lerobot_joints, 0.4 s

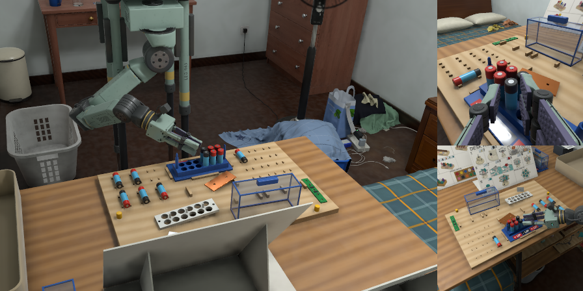R joints 96 52 -82 132 -87 53 -25, 681 4 94, 61 73 -31, 76 -64 -1, 23. Torso joints 587. Base. Camera 1818 -359 833, -79 31 -53, 34 94 4
{"j1.pos": 96.3, "j2.pos": 52.3, "j3.pos": -82.3, "j4.pos": 132.2, "j5.pos": -87.4, "j6.pos": 52.8, "j7.pos": -25.3, "grip.pos": 20, "t1.pos": 587.3, "forward.pos": 0.0, "left.pos": 0.0, "turn_left.pos": 0.0}

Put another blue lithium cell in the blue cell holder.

{"j1.pos": 82.9, "j2.pos": 77.5, "j3.pos": -70.2, "j4.pos": 135.8, "j5.pos": -90.4, "j6.pos": 64.6, "j7.pos": 18.0, "grip.pos": 20, "t1.pos": 587.2, "forward.pos": 0.0, "left.pos": 0.0, "turn_left.pos": 0.0}
